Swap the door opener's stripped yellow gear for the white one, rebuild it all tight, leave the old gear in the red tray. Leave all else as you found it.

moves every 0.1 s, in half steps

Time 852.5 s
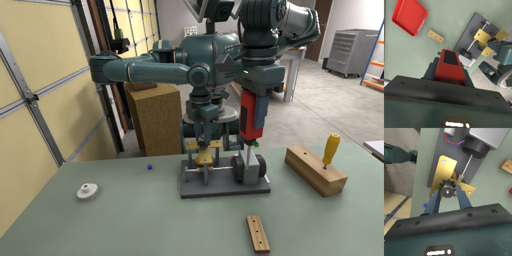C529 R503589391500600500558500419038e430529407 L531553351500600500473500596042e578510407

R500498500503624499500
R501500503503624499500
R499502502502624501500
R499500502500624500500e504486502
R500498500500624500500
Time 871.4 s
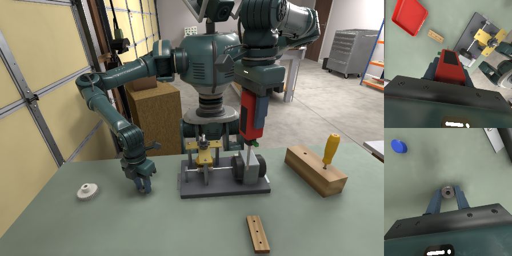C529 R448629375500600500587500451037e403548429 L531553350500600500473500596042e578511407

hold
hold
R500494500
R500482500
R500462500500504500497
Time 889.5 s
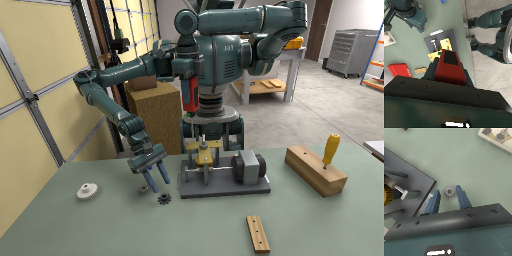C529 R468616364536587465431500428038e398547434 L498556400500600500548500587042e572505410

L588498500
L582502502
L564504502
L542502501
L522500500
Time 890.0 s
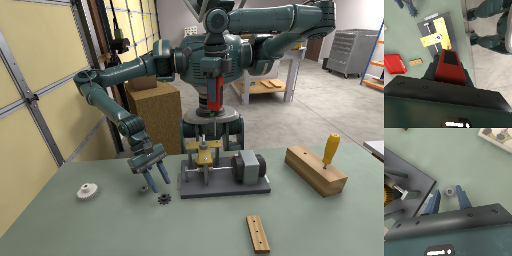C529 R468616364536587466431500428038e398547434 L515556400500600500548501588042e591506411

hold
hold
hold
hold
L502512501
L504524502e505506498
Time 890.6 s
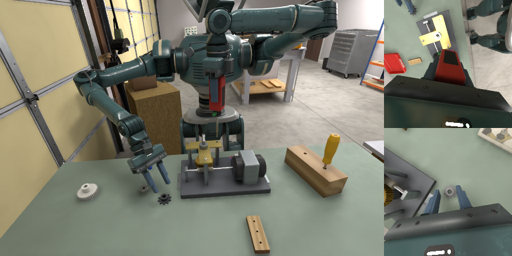C529 R468616364536587466431500428038e398547434 L517556400500600500548500588042e592506411

L504530502e504508497
L502526501e502508496
L500516500e501506498
hold
hold
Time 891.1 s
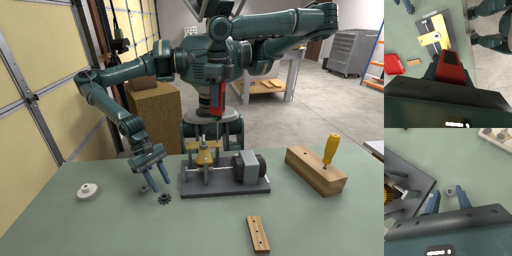C529 R468616364536587465431500428038e398547434 L518561400500600499548501588042e592507410

hold
hold
hold
hold
L503514499
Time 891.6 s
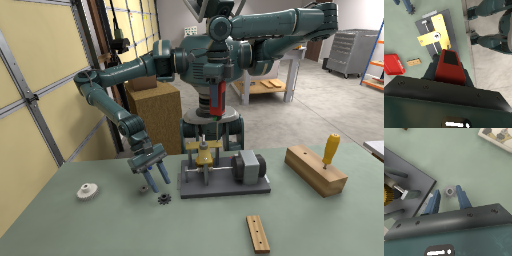C529 R468616364536587465431500428038e398547434 L518561400500600499548501588042e592507410

hold
hold
hold
L501514498
hold
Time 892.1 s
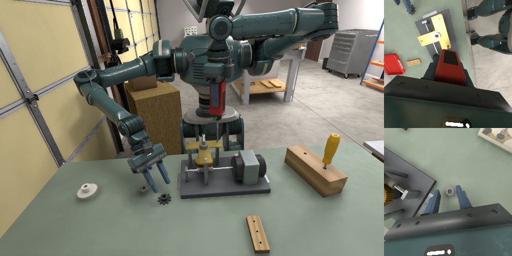C529 R468616364536587465431500428038e398547434 L518560400499600499548501588042e593507410

hold
hold
L502514501
hold
hold
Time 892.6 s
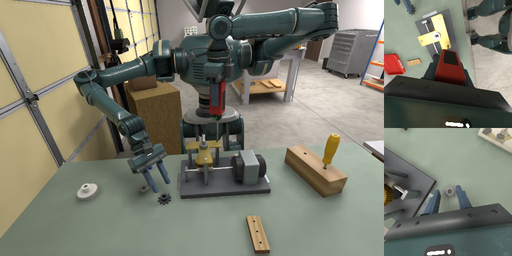C529 R468616364536587465431500428038e398547434 L518560401500600499548501588042e592507411

hold
hold
L501514498
hold
hold
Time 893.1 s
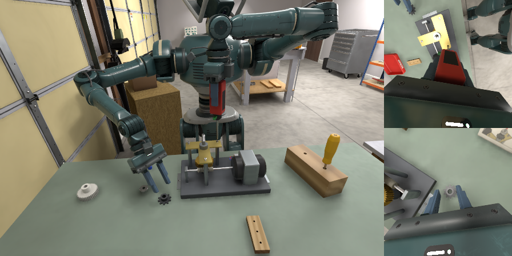C529 R468616364536587465431500428038e398547434 L518560400500600499548501588042e592507411

hold
hold
hold
hold
hold
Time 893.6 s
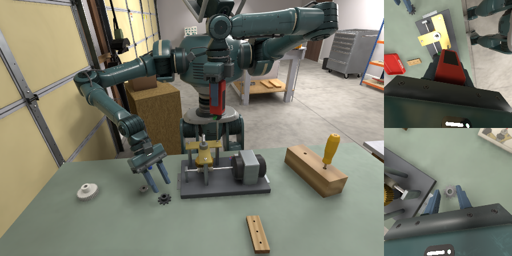C529 R468616364536587465431500428038e398547434 L518560400500600499548501588042e592507411

hold
hold
R501482503500500500506 L502500501
R503460511 L502484496503498499500
R510438530 L506474483503492499500
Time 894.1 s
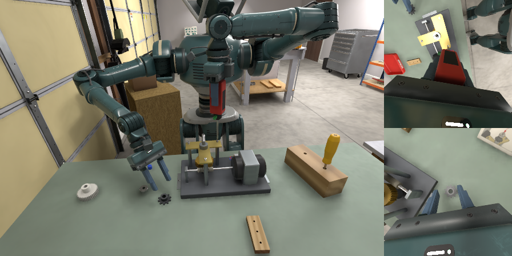C529 R469612365536587465431500428044e397546435 L518559400500600500548500588042e592507411

R517426549 L511470465500486500500
R527426561 L518478442500474500500
R537432564 L526484419500462500500
R550438561 L530488407500454500500
R559442560e509474482 L530492405498450499500e496504498
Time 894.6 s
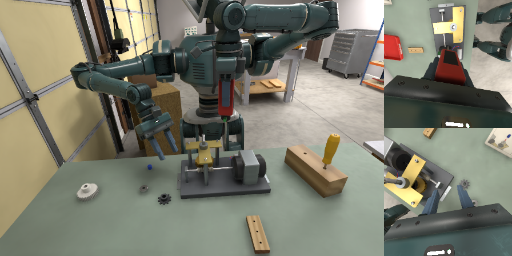C529 R477594380536586465431500428044e394540440 L523554383500600501523499597042e592507411

R569446553 L529494409498450499500e484500496
R577452544 L529496409498450499500e478502495
R586460533 L527496408498454499500e471506494
R587474522 L526498414498460499500
R573494511 L519498433497470501500
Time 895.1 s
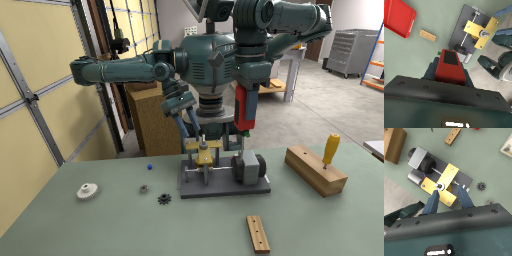C529 R497582390536587465431500428044e404534426 L530553360500600501481499598042e586508409

R550518503 L512498454497482501500
R526546502 L505496478
R508566502500500500494
R500564500
R500546500500500500460 L500498500
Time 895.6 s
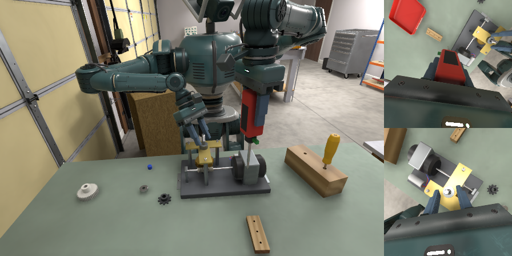C529 R504592391536587465431500428039e410540420 L532553354500600500473500596042e583509408

R500524500500500500462
R499510502500500500500
R497508501
hold
R497504501
R497500501
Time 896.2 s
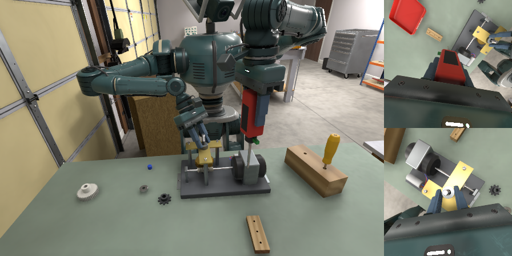C529 R504596390536586465431500428029e410542420 L532553354500600500473500596042e583510408

hold
hold
hold
hold
R499480502
R499460502e497472501 Le500500500
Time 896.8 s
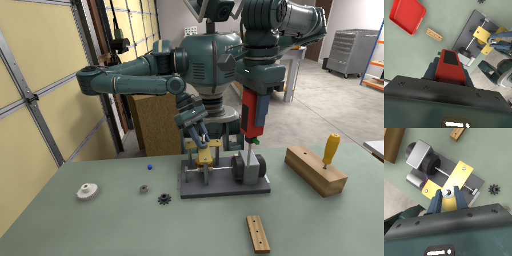C529 R504593391536587466431500428029e410541420 L532553353500600500473500596042e583510408

R500438500
R500428500
R499426502
R499434497
R497456480
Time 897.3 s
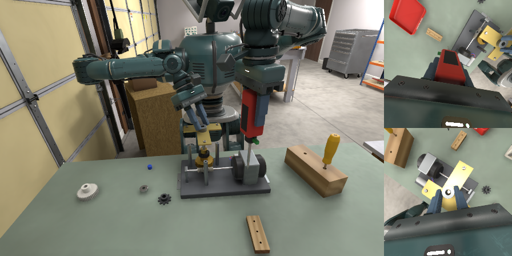C529 R504577390536587466431500428029e410532420 L532553354500600500473500596042e583510408

R495478461
R492500433e505500496
R489516411e513508488
R488530404e514520485
R488540404498500499500e518524482
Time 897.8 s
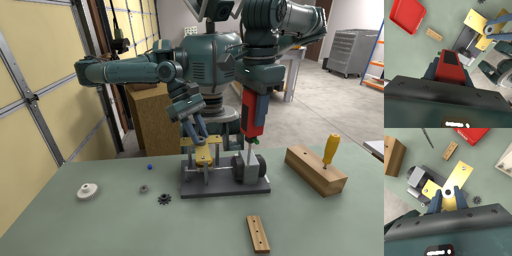C529 R502580370536587466431500428029e412533418 L532553353500600500473500596042e583509408

R488552409e521526481
R490562414
R493574427
R493582438
R495592453
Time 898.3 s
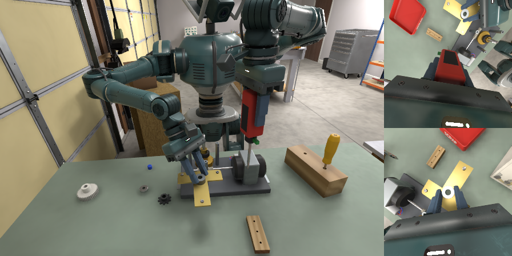C529 R499599350536587466431500428029e418542413 L532553353500600500473500596042e583510408

R496598464
R499598479
R500592491
R501578498
R499564502e512526499
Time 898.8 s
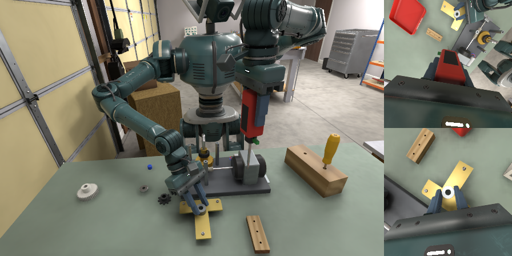C529 R499621345536587465431500428029e423554411 L532553353500600500473500596042e583510408

R501544503e510516498
R499528502e507514499
R501516503e505508498
hold
hold
hold
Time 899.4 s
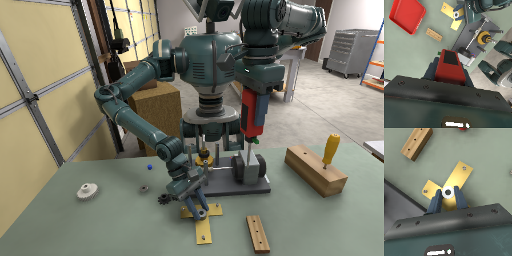C529 R499626345537586464431499428029e425556411 L532553354500600500473500596042e583510408

R498506504
R498502504504500502515
hold
R501500503
hold
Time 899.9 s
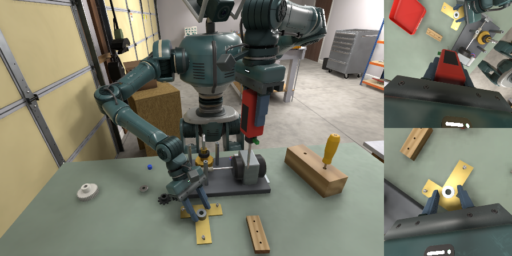C529 R499626346536587465431500428044e425556411 L532553354500600500473500596042e583510408

R500496500
R499484502
R501464503500500500508
R512436513
R525414526
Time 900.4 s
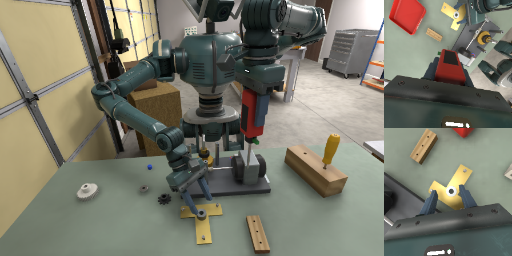C529 R500617347536587465431500428052e423553411 L532553353500600500473500596042e583510408

R536408548
R540416563
R536424575
R530428583e486462506
R518432592e482458509
